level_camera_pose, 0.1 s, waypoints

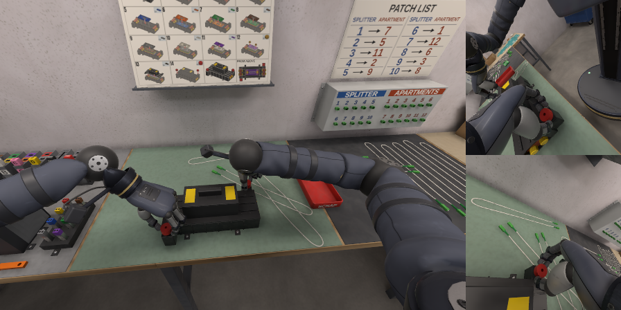R 45 449 419, 0 100 1, 31 0 95, 23, tips 14 27 124, 24 64 126, 7 64 126, -10 41 66, -21 39 59. L -172 449 262, 0 100 0, -99 0 12, 28, tips 15 -28 124, 24 -71 125, 6 -70 125, -10 -40 66, -21 -39 59. Base. Head -20 39. Camera 519, 0 63 78, 100 0 0
R511612355500600501531500595023t500500500i500500500m500500500r500500500l500500500 L457612315500600500401500512028t500500500i500500500m500500500r500500500l500500500 B500500500 E500500

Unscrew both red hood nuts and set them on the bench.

R511612354500600500484500599005t502515496i499493497m499494497r500500497l500500497 L457612315500600500406500465006t501485496i499509499m500508498r500500497l500500497 E502500
